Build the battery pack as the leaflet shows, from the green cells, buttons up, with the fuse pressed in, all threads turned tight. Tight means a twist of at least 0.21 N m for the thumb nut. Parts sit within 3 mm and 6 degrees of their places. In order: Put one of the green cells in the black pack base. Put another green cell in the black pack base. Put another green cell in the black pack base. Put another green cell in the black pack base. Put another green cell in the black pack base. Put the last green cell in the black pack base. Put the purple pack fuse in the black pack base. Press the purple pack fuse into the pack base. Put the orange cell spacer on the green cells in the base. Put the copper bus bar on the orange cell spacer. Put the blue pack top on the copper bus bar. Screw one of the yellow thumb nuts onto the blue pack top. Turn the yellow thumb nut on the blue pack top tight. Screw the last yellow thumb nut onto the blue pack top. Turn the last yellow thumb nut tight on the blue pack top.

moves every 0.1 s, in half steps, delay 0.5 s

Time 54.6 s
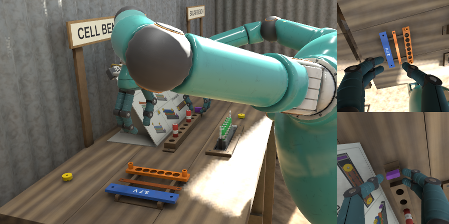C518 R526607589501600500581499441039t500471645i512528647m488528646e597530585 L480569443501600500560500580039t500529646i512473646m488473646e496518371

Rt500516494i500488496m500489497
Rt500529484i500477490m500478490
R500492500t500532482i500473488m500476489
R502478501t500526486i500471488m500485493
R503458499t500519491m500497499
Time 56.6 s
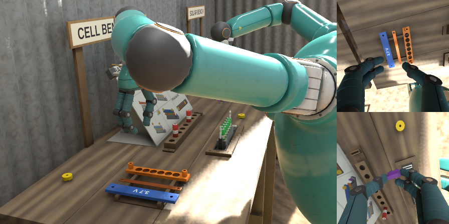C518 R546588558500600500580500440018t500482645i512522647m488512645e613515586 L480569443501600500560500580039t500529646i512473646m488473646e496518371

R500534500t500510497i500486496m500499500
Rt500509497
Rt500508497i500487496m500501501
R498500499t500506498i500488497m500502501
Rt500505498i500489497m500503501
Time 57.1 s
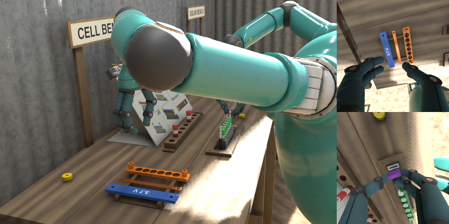C518 R553599548500600500580500440016t500483645i512522647m488509643e612517587 L480569443501600500560500580039t500529646i512473646m488473646e496518371

R499504502498502499500t500503499i500490497m500504501
R498508503494504499500t500503499i500491498
R498512503493504500500i500490497
R499512502t500506498i500489497m500499500
R499512502t500508497
R500514500i500489497
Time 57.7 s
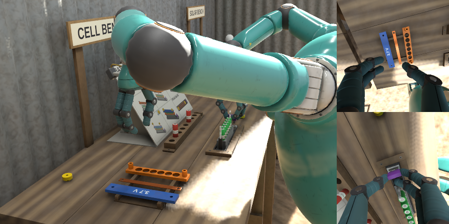C518 R553602548500600500580500440016t500483645i512523647m488510644e611519587 L480569443501600500560500580039t500529646i512473646m488473646e497517371

R500512500
hold
hold
hold
Rt500503499i500494499
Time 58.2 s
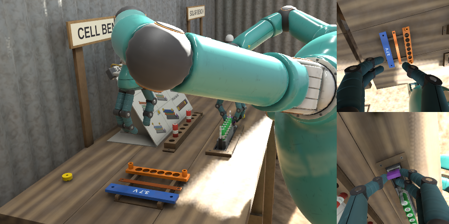C518 R552605548500600496578498438018t500482645i512522647m488512645e611521588 L480569443501600500560500580039t500529646i512473646m488473646e497517371

Rt500501500i500499500
Rt500498500i500501500m500502500
Rt500497500i500502500m500503500
Rt500496500i500503500m500505500
Rt500496500i500504500
Rm500503500
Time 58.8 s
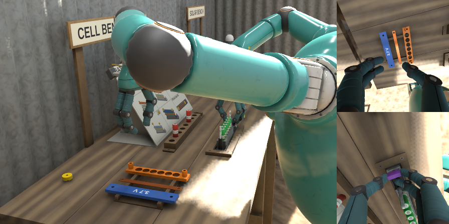C518 R552606548500600496578498438017t500483645i512522647m488512645e611522588 L480569443501600500560500580039t500529646i512473646m488473646e496518371

Rt500497500i500499499m500506501
Ri500497499m500506501
Rm500506501
R500492500500502500500i500498500m500504501
R501480498
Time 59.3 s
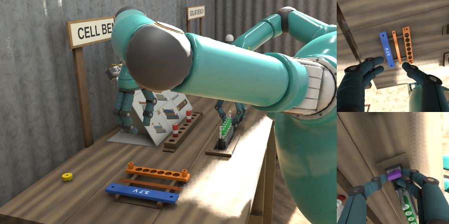C518 R552606548500600496578498438025t500478645i512526647m488515645e611522588 L480569443501600500560500580039t500529646i512473646m488473646e496518371

R503472499503506499500
R504472498507510500500e500474493
R504480498507510500500e499480495
hold
R500500500
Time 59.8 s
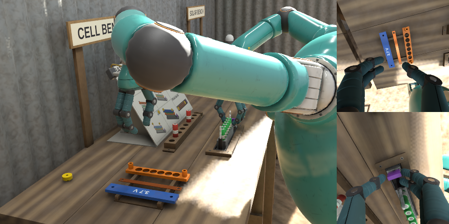C518 R552606548500600496578498437031t500476645i512525647m488522646e611522588 L480569443501600500560500580039t500529646i512473646m488473646e496518371

hold
hold
Rt500508500i500492500m500493500
Rt500511500i500488500m500489500
Rt500511500i500488500m500489500
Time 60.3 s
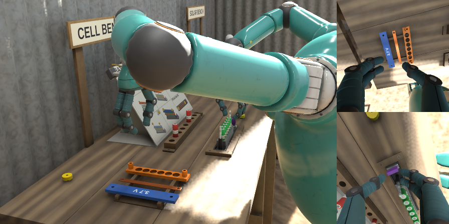C518 R553600548500600500574500433031t500476645i512524647m488523646e612518587 L480569443501600500560500580039t500529646i512473646m488473646e496517371

Rt500504499i500496499m500497499
Rt500517492i500486494m500487495
Rt500503499i500496499m500498499
Rt500513494i500488496m500489496
Rt500493504i500504503m500503503
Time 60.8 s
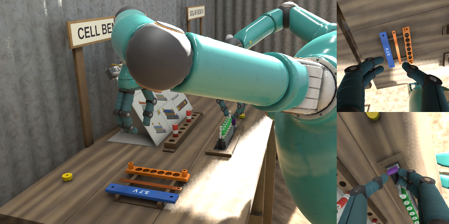C518 R553600548500600500574500433016t500483645i512517647m488516646e611518587 L480569443501600500560500580039t500529646i512473646m488473646e497517371

Rt500502500i500498500m500498500
Rt500493504i500506502m500505503
R500504500
R500512500
R500518500i500502501
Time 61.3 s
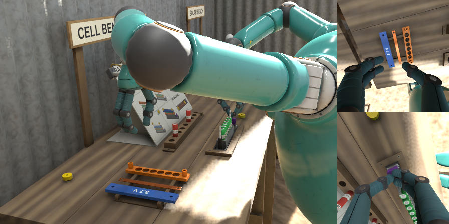C518 R553600548500600500574500433000t500496641i512505644m488506643e611518587 L480569443501600500560500580039t500529646i512473646m488473646e497517371

R500520500
R500522500498500499500t500499501
R502526501t500498501
R502524501i500504502
R503524499t500496502i500503502
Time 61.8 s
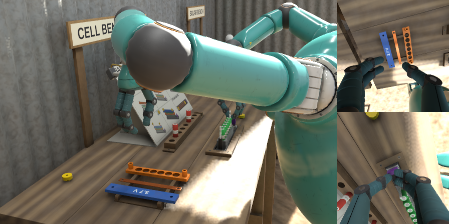C518 R553602548500600500574500433004t500489645i512510646m488511646e611518587 L480569443501600500560500580039t500529646i512473646m488473646e497517371

Rt500495503i500503503
Rt500494503
Ri500504503
R502512501t500492503i500505503m500501500 L502508508500496500500t500502500i500497500m500497500
R502494501t500491504i500506504 L507524523500490500500
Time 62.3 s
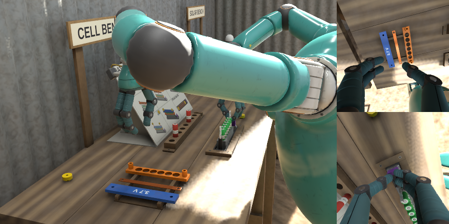C518 R553604548500600500574500433002t500491644i512510645m488511647e610520587 L480569443501600500560500580039t500529646i512473646m488473646e497517371

R502466501t500491504i500507504 L515542537500484500500i500498500m500498500
R502436501i500504502 L521558550500478500500
R512422512t500502499i500499499e535460496 L525570555500474500500
R528426531t500504498i500497498 L525578555500472500500e468516553
R545436550t500504498 L522576546500478500500
R557448564t500503499 L514572532500486500500
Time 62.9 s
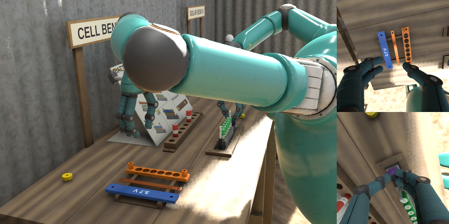C518 R553602548501600500574499433010t500485647i512513648m488512647e611520587 L481573446501600500556500583043t500531646i512470646m488470646e495518372

R562454572 L507562516
R562458572500502500500 L502554504502498501500
R561458569 L500536500
R559458568 L500516500
R550464560
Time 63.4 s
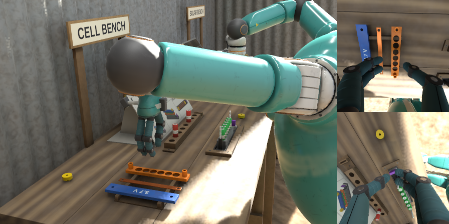C518 R560583556500600500574500433009t500486646i512512647m488512647e624512587 L487592459501600499536501593044t500531646i512470646m488470646e487523385

R539474544
R524484526
R509494512
hold
hold
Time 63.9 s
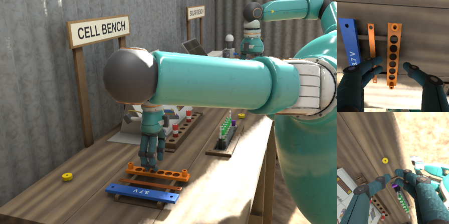C518 R577571575499600499573500432008t500487646i512512647m488512647e649514585 L488602460500600500535500594044t500531646i512470646m488470646e484527388

hold
L501516498
L501534498
L502540501
L502534501
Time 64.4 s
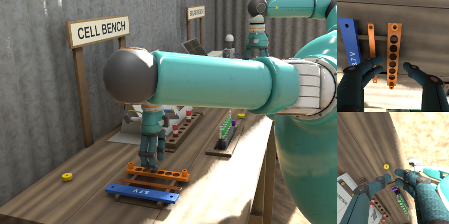C518 R581569580500600500573500432008t500487646i512512647m488512647e655515583 L488602460500600500535500594044t500531646i512470646m488470646e484527388

L502520501
hold
hold
hold
Lt500495500i500505500m500505500
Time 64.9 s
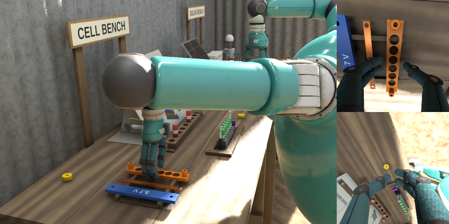C518 R581569580500600500573500432008t500487646i512512647m488512647e655515583 L488608460501600500535500594044t500531646i512470646m488470646e484530389

hold
Lt500495500
Lt500495500i500505500m500505500
Lt500495500i500505500m500505500
Lt500495500
Lt500495500i500505500m500505500
Lt500497499i500502500m500502500
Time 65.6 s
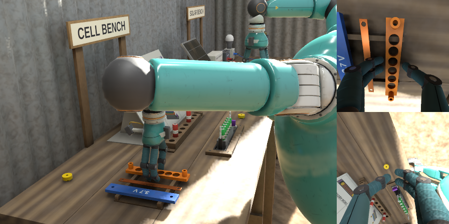C518 R581569580500600500573500432008t500487646i512512647m488512647e655515583 L489610460500600500535500594037t500528646i512473646m488473646e483531389

Lt500491497i500506498m500506498
Lt500485494i500511496m500511496
L500488500t500484494i500512496m500512496
L500464500t500483494i500513496m500513496
L502442501t500484494
L504428505498504499500e507468497
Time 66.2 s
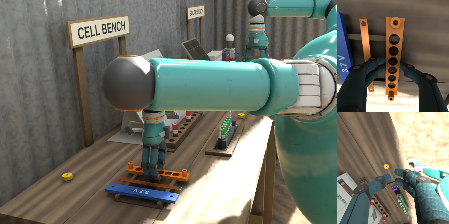C518 R581569580500600500573500432008t500487646i512512647m488512647e655515583 L489610460500600500535500594027t500522646i512478647m488478647e483531389

L513430517498512499500e501472514
L525444536500524500500e493478531
L534466548500534500500
L538484553500538500500
L542498555498538499500
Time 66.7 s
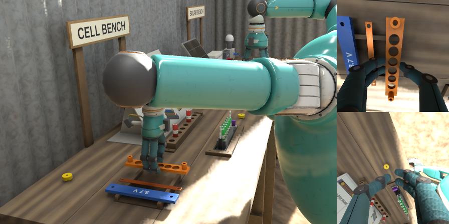C518 R581569580500600500573500432008t500487646i512512647m488512647e655515583 L489603460500600500535500594025t500521645i512479646m488479646e484528388

L542500555500538500500
L540500554501538498500
L540500554501538498500
L542502555500538500500
L540502554502536501500e500502570
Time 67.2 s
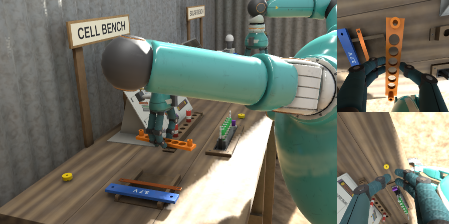C518 R581569580500600500573500432008t500487646i512512647m488512647e655515583 L495590470500600499556500583025t500521645i512479646m488479646e482524398

L540500554502536501500e504498568
L540500554500538500500e505502569
L541500552500538500500e510504569
L541502552501538498500e512506566
L540500554501538498500
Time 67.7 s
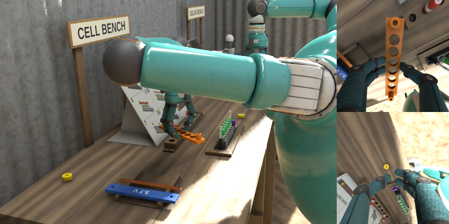C518 R581569580500600500573500432008t500487646i512512647m488512647e655515583 L507591485501600499582500557025t500521645i512479646m488479646e479526417

L541502552500538500500
L540498554502538501500
L540500554502538501500
L540502554500538500500
L541502552500538500500
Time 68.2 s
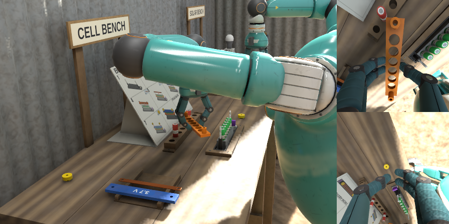C518 R581569580500600500573500432008t500487646i512512647m488512647e655515583 L518591500500600499597500525025t500521645i512479646m488479646e482526435

L538500549500536500500
L534500544501530498500
L523500532503522499500
L510500515
hold
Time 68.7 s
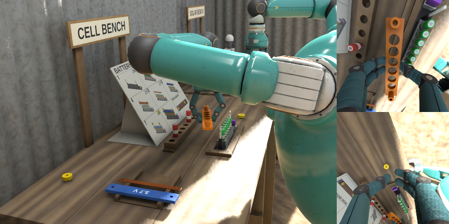C518 R581569580500600500573500432008t500487646i512512647m488512647e655515583 L528591514500600499599500489025t500521645i512479646m488479646e488528453

hold
hold
L516500493
L533502487499500502500
L539502486
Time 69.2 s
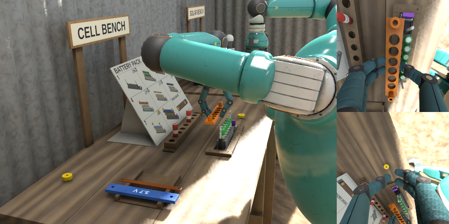C518 R581569580500600500573500432008t500487646i512512647m488512647e655515583 L536591524500600500594500466025t500521645i512479646m488479646e494530463

L533504487
L520512491
L507522497
L500526500
L500526500
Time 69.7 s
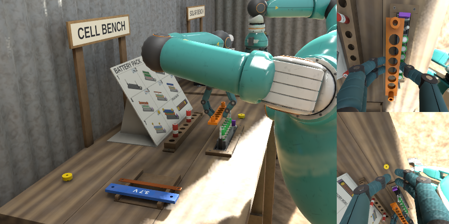C518 R581569580500600500573500432008t500487646i512512647m488512647e655515583 L539591523500600500594500466025t500521645i512479646m488479646e494529464

L500528500
L500528500e501508503
L500526500
L500522500
L500514500
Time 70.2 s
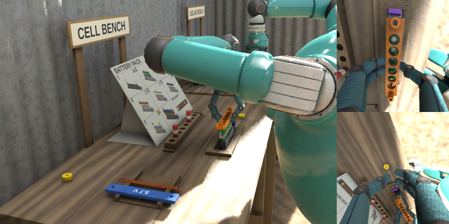C518 R581569580500600500573500432008t500487646i512512647m488512647e655515583 L544595521499600499594500466025t500521645i512479646m488479646e495531466

hold
hold
Lt500485495
Lt500495500i500504500m500504500
Lt500515506i500488504m500488504
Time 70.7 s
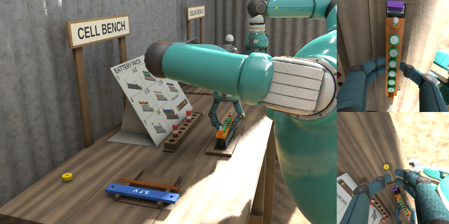C518 R581569580500600500573500432008t500487646i512512647m488512647e655515583 L544602521499600499594500466025t500521645i512479646m488479646e495534466

Lt500539505i500467505m500467505
Lt500548500i500456502m500456502
Lt500539495i500460497m500460497
Li500474494m500475494
hold
Lt500504498i500495498
